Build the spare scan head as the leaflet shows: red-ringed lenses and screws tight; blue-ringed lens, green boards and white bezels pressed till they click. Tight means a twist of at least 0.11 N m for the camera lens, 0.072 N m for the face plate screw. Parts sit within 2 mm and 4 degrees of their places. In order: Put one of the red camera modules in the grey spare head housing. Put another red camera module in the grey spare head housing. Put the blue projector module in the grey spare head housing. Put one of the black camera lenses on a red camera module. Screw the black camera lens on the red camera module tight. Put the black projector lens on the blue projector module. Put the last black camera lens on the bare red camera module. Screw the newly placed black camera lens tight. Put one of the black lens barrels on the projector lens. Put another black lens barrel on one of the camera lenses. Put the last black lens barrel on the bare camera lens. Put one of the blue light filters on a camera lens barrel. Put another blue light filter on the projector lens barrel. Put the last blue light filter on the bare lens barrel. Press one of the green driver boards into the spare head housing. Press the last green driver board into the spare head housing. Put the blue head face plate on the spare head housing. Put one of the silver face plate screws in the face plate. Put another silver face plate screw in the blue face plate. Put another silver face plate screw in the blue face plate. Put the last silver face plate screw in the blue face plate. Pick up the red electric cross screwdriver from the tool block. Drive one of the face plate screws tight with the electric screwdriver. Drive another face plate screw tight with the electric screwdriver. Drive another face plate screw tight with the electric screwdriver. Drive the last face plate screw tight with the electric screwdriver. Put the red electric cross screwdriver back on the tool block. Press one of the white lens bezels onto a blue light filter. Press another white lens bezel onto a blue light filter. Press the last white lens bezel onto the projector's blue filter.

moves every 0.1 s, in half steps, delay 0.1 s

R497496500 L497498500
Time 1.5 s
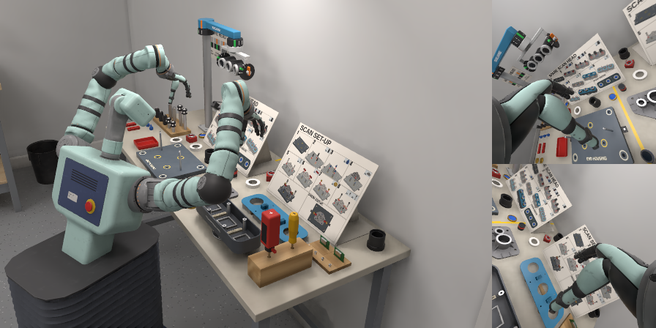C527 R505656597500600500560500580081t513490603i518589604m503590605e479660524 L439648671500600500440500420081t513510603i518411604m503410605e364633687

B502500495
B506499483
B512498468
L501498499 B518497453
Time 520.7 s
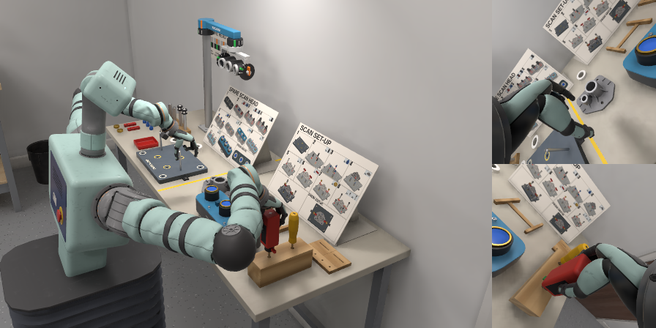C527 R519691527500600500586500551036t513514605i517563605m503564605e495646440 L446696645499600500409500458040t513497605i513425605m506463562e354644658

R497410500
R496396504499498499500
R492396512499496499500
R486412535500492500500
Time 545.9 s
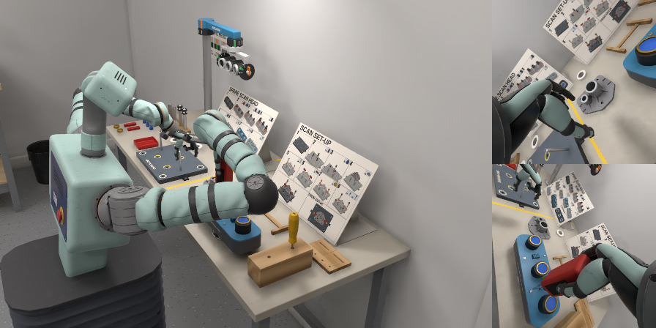C527 R485666566500600499545501589036t515514605i516562605m503562605e508638481 L446696645499600500409500458040t513497605i513425605m506463562e354644658

R460446575500552500500
R453474581501556499500
R453494573501552499500
R461508558501544499500
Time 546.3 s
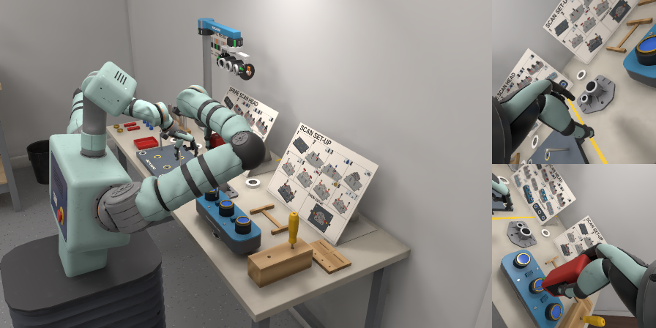C527 R477655581499600498574502567036t512514605i516562605m503563606e499618502 L446696645499600500409499458040t513497605i513425605m506463562e354644658

R477518532501528499500
R490522509e495510527
R496514498
hold
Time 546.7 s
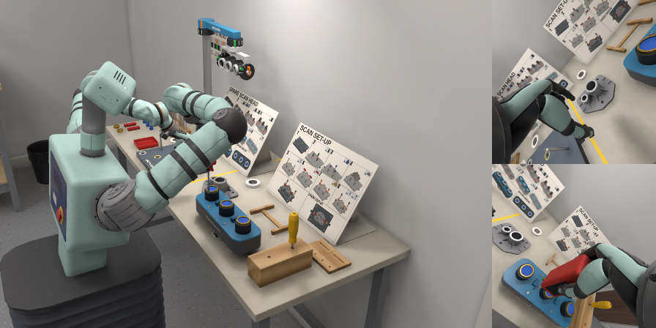C527 R471659590500600498587501549036t512514605i516562605m503563606e491612515 L446696645499600500409500458040t513497605i513425605m506463562e354644658

hold
R499496499
R499496496
R493496487
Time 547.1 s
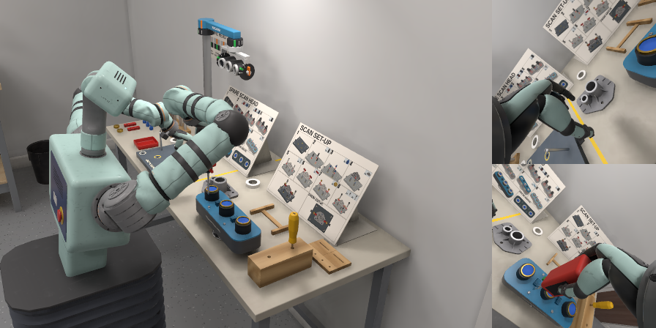C527 R471660590500600499587501550036t512514605i516562605m503563606e491613515 L446696645499600500409500458040t513497605i513425605m506463562e354644658

R488494478
R487494477
R490496480
R493496487
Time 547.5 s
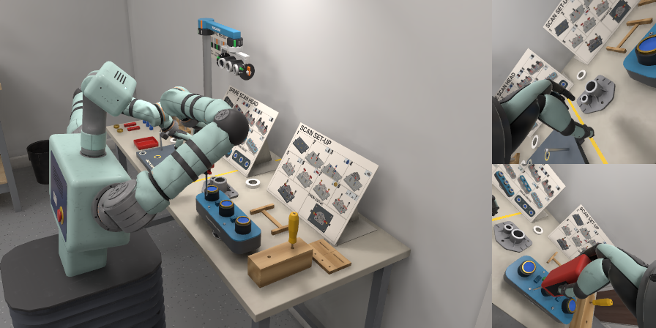C527 R469660587500600499587501550036t512514605i516562605m503563606e491611513 L446696645499600500409500458040t513497605i513425605m506463562e354644658

hold
hold
R505494506
R511494515
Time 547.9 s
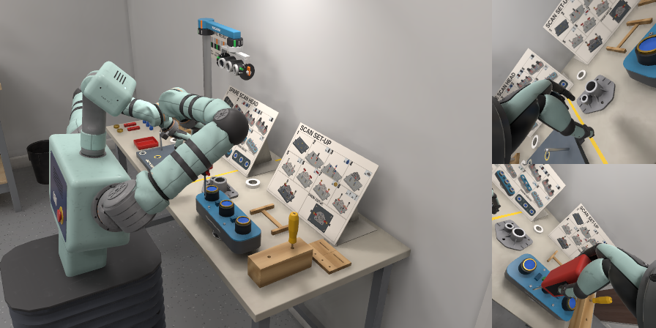C527 R469661586500600499587501550036t512514605i516562605m503563606e491611513 L446696645499600500409500458040t513497605i513425605m506463562e354644658

R512494516497500500500
R508494512
R504494504
hold
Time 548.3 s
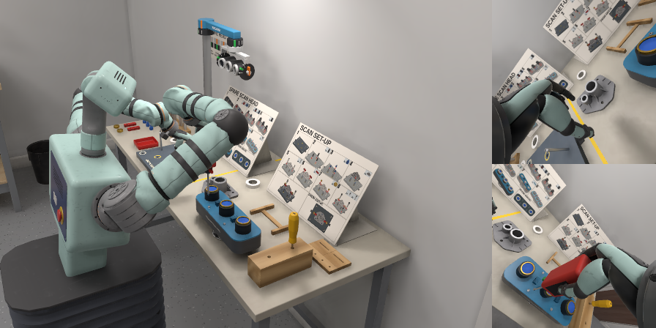C527 R471660590500600497587502550036t512514605i516562605m503563606e490612515 L446696645499600500409500458040t513497605i513425605m506463562e354644658

hold
hold
R497506497
R499516499
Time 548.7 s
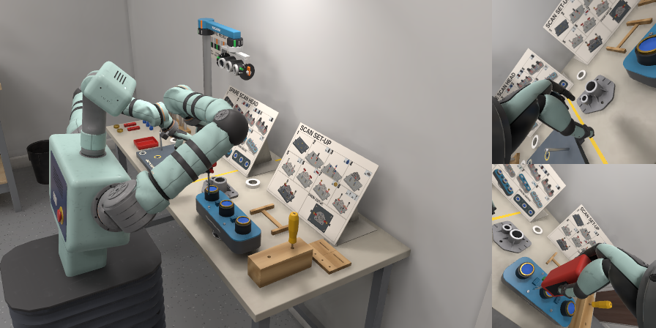C527 R471660590500600497587502550036t512514605i516562605m503563606e491612515 L446696645499600500409500458040t513497605i513425605m506463562e354644658

R499528499
R499536496
R499528496e509526510
R499514496
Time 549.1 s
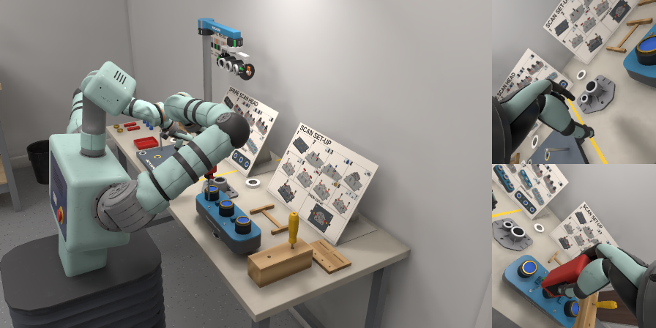C527 R471667590500600497587502550036t512514605i516562605m503563606e492615516 L446696645499600500409500458040t513497605i513425605m506463562e354644658

R497506497
hold
hold
hold
